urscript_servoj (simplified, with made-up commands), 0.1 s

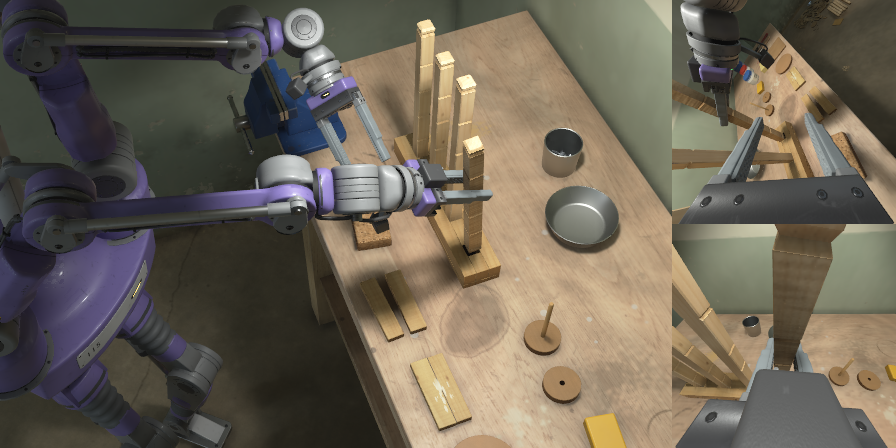R joints -32 30 87 31 26 -32, 621 294 253, 58 67 -46, 71 -70 -12, 23. L joints 38 -10 100 62 71 47, 431 279 235, 70 -47 -54, -71 -33 -63, 60. Torso joints 286. Camera 860 -608 1451, -28 51 -81, 90 43 -4
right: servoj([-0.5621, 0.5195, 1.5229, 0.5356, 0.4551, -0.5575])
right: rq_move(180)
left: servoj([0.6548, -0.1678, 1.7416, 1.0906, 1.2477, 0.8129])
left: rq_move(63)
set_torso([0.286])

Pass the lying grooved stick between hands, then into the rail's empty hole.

right: servoj([-0.5644, 0.5218, 1.5101, 0.5226, 0.4614, -0.5481])
right: rq_move(254)
left: servoj([0.6546, -0.1701, 1.7387, 1.0909, 1.2470, 0.8124])
